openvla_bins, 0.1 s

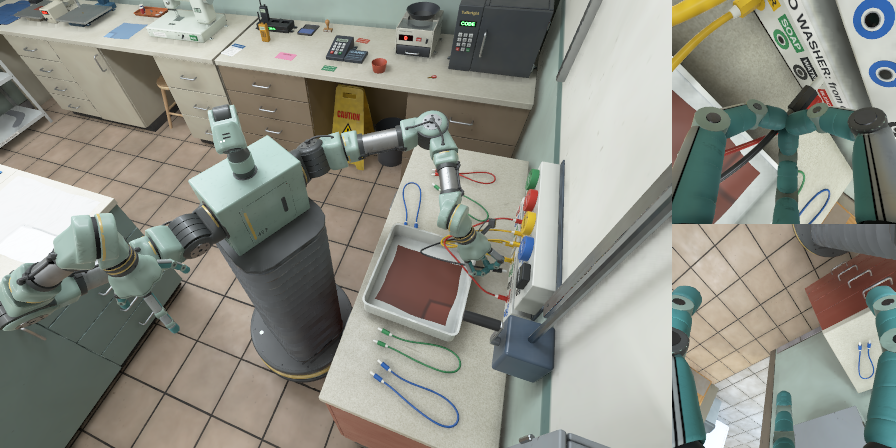R -386 166 785, 8 60 79, 99 -13 -1, 142, tips 0 -82 147, 71 41 147, -71 41 147. L 459 136 1070, 60 66 46, 69 -13 -72, 1, tips 0 10 131, 8 0 135, -8 0 135. Base. Camera 1132, -8 -60 -79

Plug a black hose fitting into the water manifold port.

128 128 128 128 128 128 255 128 128 128 128 128 128 128 128 128 131 134 134 128 128 128 2 128 128 128 128 128 128 128 128 128 128 128 128
